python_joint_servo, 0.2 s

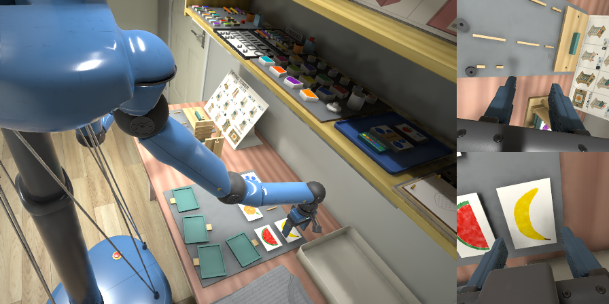R joints 25 36 50 0 -86 -103, 588 -448 52, 0 0 -100, 98 -21 0, 77. L joints 36 -6 132 19 -99 -132, 420 380 209, 53 0 -85, 82 -23 52, 46. Torso joints 741. Base. Camera -145 -694 954, 56 52 -64, 77 -62 17
right.servo_j([0.429, 0.632, 0.870, 0.001, -1.499, -1.791])
right.gripper.move(0.077)
left.servo_j([0.636, -0.105, 2.311, 0.325, -1.732, -2.312])
left.gripper.move(0.046)
torso.move(0.741)
base.move(0.000, 0.000, 0.000)

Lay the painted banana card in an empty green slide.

right.servo_j([0.429, 0.649, 0.776, 0.000, -1.421, -1.790])
